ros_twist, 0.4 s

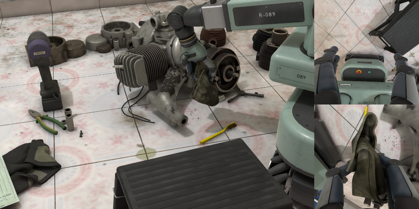R 27 -548 189, -17 34 -92, -7 -94 -34, 13, tips 0 -19 143, 12 12 146, -12 10 145. L 529 -7 525, 0 0 -100, 0 -100 0, 126, tips 0 75 145, 12 -74 147, -12 -74 147. Camera 1155 -11 895, -70 -46 -54, -53 85 -3

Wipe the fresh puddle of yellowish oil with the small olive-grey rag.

right_twist: {linear: {x: 0.170, y: -0.131, z: 0.069}, angular: {x: -0.26, y: -0.38, z: -0.09}}
right_gripper: {position: 0.000}
right_thumb: {thumb_x: 0.000, thumb_y: 0.000, thumb_z: 0.000}
right_index: {index_x: 0.000, index_y: 0.000, index_z: 0.000}
right_middle: {middle_x: 0.000, middle_y: 0.000, middle_z: 0.000}
left_twist: {linear: {x: 0.000, y: 0.000, z: 0.000}, angular: {x: 0.00, y: 0.00, z: 0.00}}
left_gripper: {position: 0.126}
left_thumb: {thumb_x: 0.000, thumb_y: 0.000, thumb_z: 0.000}
left_index: {index_x: 0.000, index_y: 0.000, index_z: 0.000}
left_middle: {middle_x: 0.000, middle_y: 0.000, middle_z: 0.000}
